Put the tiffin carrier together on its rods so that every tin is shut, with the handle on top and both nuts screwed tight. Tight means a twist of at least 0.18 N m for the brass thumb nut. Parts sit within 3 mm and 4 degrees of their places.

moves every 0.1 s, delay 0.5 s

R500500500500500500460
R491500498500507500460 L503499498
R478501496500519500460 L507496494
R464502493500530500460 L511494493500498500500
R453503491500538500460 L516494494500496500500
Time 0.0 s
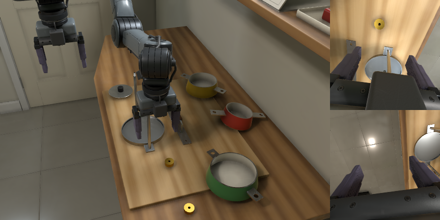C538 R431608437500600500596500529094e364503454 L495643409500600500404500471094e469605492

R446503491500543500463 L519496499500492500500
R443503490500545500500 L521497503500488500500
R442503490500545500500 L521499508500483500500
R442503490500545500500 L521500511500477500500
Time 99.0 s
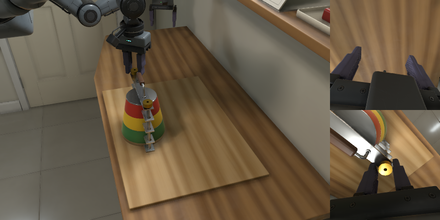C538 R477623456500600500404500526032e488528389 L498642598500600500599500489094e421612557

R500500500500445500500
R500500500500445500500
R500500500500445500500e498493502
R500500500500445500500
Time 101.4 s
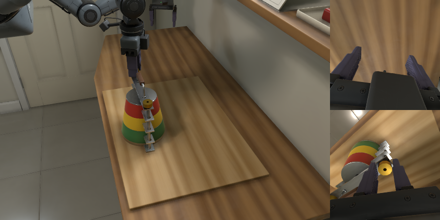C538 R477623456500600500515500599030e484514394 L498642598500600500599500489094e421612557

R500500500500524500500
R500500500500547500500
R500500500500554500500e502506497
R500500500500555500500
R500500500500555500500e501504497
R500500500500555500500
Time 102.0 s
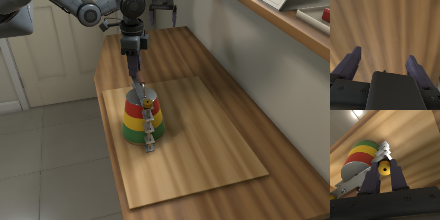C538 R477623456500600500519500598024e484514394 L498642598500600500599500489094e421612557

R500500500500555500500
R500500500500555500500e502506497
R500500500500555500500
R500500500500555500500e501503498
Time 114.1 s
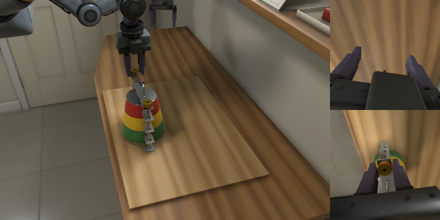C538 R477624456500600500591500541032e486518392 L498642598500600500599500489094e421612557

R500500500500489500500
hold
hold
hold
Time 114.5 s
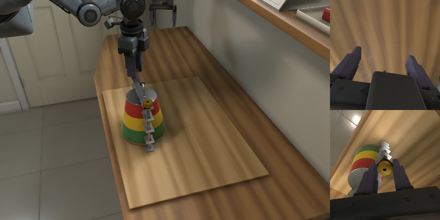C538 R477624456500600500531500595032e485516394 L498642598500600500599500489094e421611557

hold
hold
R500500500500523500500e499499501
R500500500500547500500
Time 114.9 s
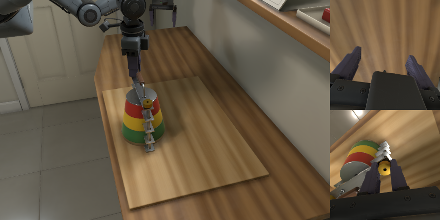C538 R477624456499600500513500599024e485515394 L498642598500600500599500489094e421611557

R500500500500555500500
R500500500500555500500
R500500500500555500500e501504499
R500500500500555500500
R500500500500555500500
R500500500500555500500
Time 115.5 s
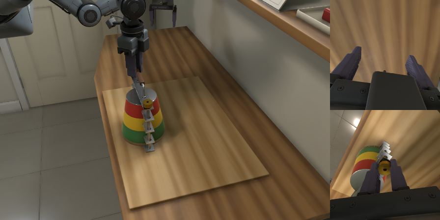C538 R477624456499600500556500583024e485516393 L498642598500600500599500489094e421612557

R500500500500555500500e501504500
R500500500500555500500
R500500500500555500500
R500500500500555500500e501504499
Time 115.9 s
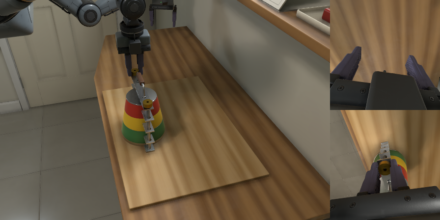C538 R477624456500600500599500514024e486518392 L498642598500600500599500489094e421612557

R501500500500556500500
R501500500500556500500
R501500500500555500500e501504500
R500500500500555500500
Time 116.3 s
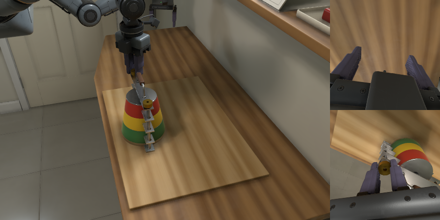C538 R477624456500600501576500435024e486521391 L498642598500600500599500489094e421612557

R500500500500555500500
R500500500500555500500e501503500
R500500500500555500500
R500500500500555500500
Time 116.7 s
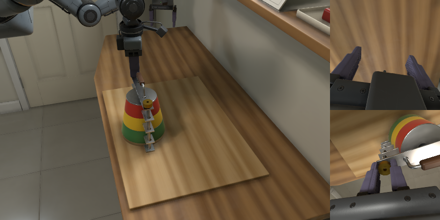C538 R477624456500600500501500400024e487524390 L498642598500600500599500489094e421612557

R500500500500556500500e501504499
R500500500500555500500
R500500500500555500500
R500500500500555500500e501504498
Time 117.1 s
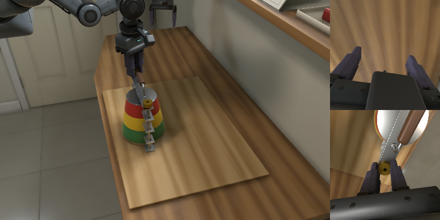C538 R477624456501600500426500432024e488525390 L498642598500600500599500489094e421612557

R500500500500555500500
R500500500500551500514
R500500500500532500508
hold
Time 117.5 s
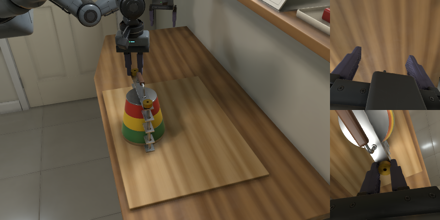C538 R477624456500600499401500510024e488527390 L498642598500600500599500489094e421612557

hold
R500500500500500500500
hold
hold
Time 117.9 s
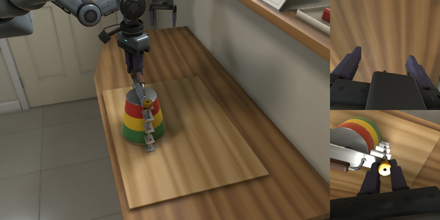C538 R477624456500600499436500577024e489530389 L498642598500600500599500489094e421612557

hold
R500500500500476500500e499495501
R500500500500453500500
R500500500500446500500e499493502
R500500500500445500500
R500500500500445500500
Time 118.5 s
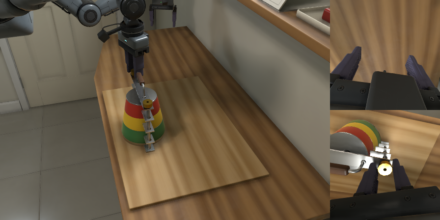C538 R477624456500600499439500580032e489530389 L498642598500600500599500489094e421612557

R500500500500445500500e499495500
R500500500500445500500
R500500500500445500500
R500500500500445500500e499494500
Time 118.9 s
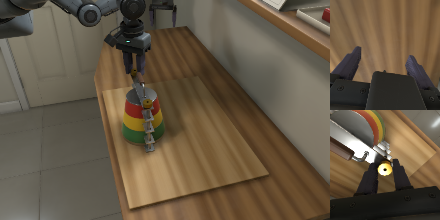C538 R477624456500600500406500535032e488528389 L498642598500600500599500489094e421612557

R500500500500445500500
R500500500500444500500
R500500500500445500500e498493501
R500500500500445500500
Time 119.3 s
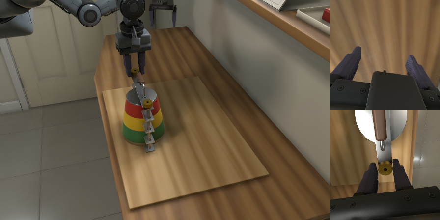C538 R477624456500600500412500453032e488526390 L498642598500600500599500489094e421612557

R500500500500445500500
R500500500500445500500e499495500
R500499500500445500500
R500500500500445500500e499495501
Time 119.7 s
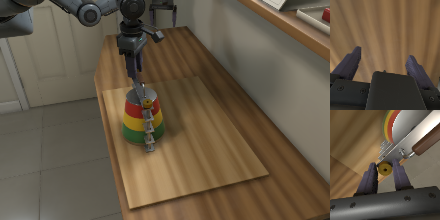C538 R477624456500600500477500403032e487525390 L498642598500600500599500489094e421612557

R500500500500445500500
R500500500500445500500e498493502
R500500500500445500500
R500500500500445500500
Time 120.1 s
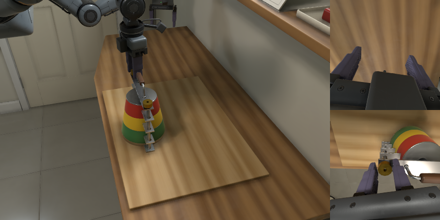C538 R477624456500600500557500418032e487522391 L498642598500600500599500489094e421612557

R500500500500445501500e498493502
R500500500500445501500
R500500500500445500500
R500500500500445500500e498493503
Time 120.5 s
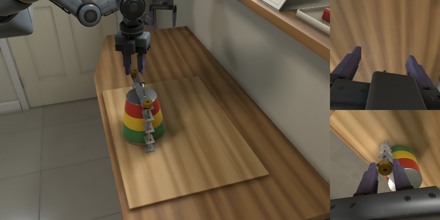C538 R477624456500600500599500489032e486520392 L498642598500600500599500489094e421612557

R500500500500449500468
R500500500500468500500
hold
hold
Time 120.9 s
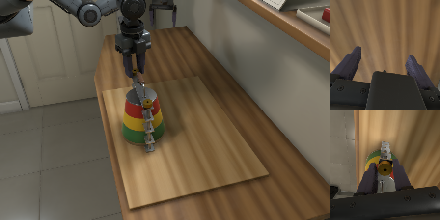C538 R477624456499600500574501567032e485517393 L498642598500600500599500489094e421612557

R501499500500500500500
hold
hold
hold
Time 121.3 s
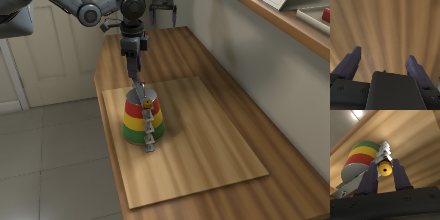C538 R477624456500600500514500599032e485515394 L498642598500600500599500489094e421612557

hold
R500500500500523500500
R500500500500546500500e502504496
R500500500500553500500
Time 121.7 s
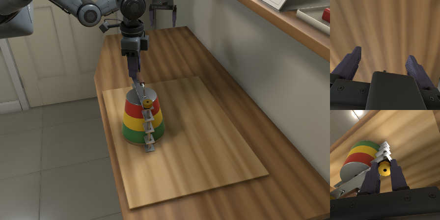C538 R477624456500600500513500599024e485515394 L498642598500600500599500489094e421612557

R500500500500554500500
R500500500500554500500e501504497
R500500500500554500500
R500500500500554500500
R500500500500554500500e501505497
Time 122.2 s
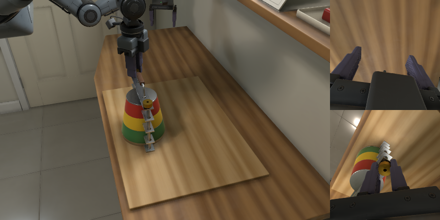C538 R477624456500600500555500584024e485516394 L498642598500600500599500489094e421612557

R500500500500554500500
R500500500500554500500
R500500500500554500500e501503499
R500500500500554500500
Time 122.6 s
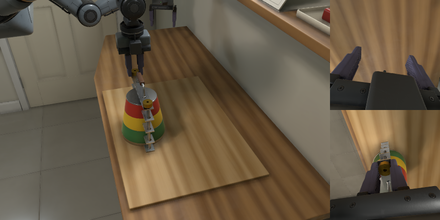C538 R477624456500600500599500516024e486519392 L498642598500600500599500489094e421612557

R500500500500554500500
R500500500500554500500
R500500500500554500500e501503499
R500500500500554500500
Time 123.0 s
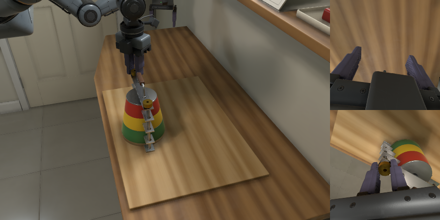C538 R477624456500600500579500438024e486522391 L498642598500600500599500489094e421612557

R500500500500554500500
R500500500500554500500e501503499
R500500500500554500500
R500500500500554500500
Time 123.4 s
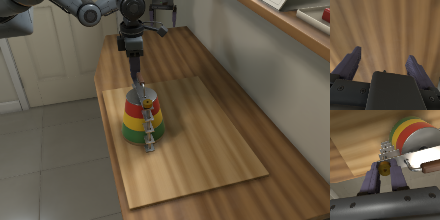C538 R477624456500600500508500400024e487524390 L498642598500600500599500489094e421612557

R500500500500554500500e501504499
R500500500500552500500
R500500500500544500500
R500500500500535500500
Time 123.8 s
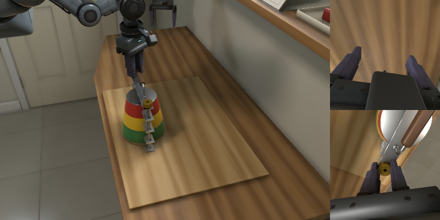C538 R477624456500600500432500427024e488526390 L498642598500600500599500489094e421612557

R500500500500524500500e500499500
R500500500500514500500
hold
R500500500500503500500
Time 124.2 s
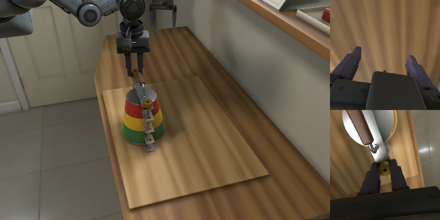C538 R477624456500600500400500497024e488528390 L498642598500600500599500489094e421612557

hold
hold
R500500500500501500515
R500500500500501500512
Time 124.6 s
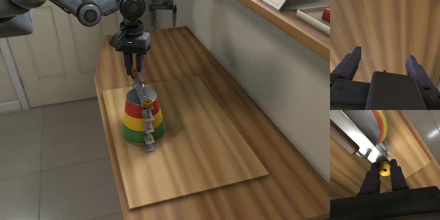C538 R477624456500600500404500526024e488528389 L498642598500600500599500489094e421611557

hold
hold
hold
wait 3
R500492501
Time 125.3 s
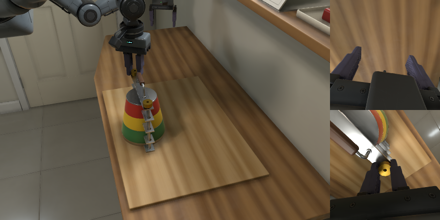C538 R477624456500600500404500527024e488528389 L498642598500600500599500489094e421611557

R498484502e495484500
R494477504e492473504
R488472507e493474506
R481472513e495479511
R475475517e497482518
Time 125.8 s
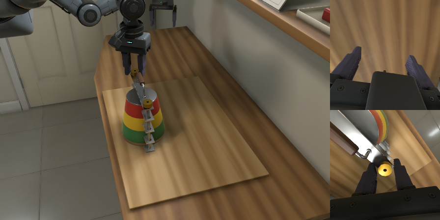C538 R477624456500600500404500528036e488528389 L498642598500600500599500489094e421611557

R474481517e498485520
R478487515e499488519
R487494509
hold
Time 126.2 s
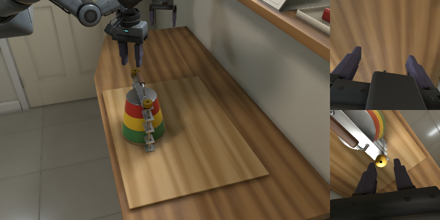C538 R474615458500600500404500528036e485519391 L498642598500600500599500489094e421611557

hold
R500500500
hold
hold
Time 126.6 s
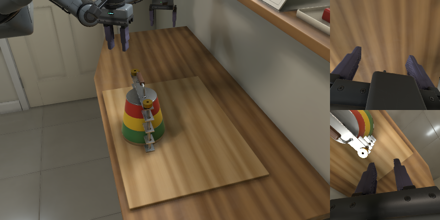C538 R464606465501600500404501528036e484512399 L498642598500600500599500489094e421612557

hold
hold
hold
hold
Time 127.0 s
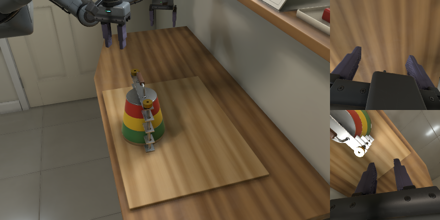C538 R463606466500600500404500528036e484512400 L498642598500600500599500489094e421612557

hold
hold
hold
hold
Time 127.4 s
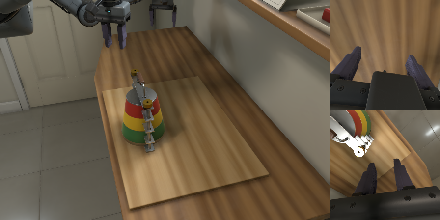C538 R463606466500600500404500528036e484512400 L498642598500600500599500489094e421612557

hold
hold
hold
hold
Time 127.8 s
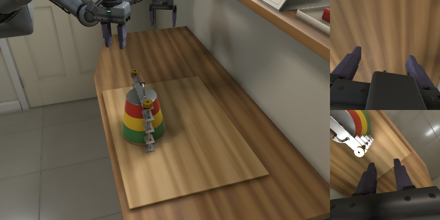C538 R463606466500600500404500528036e484512400 L498642598500600500599500489094e421612557

done
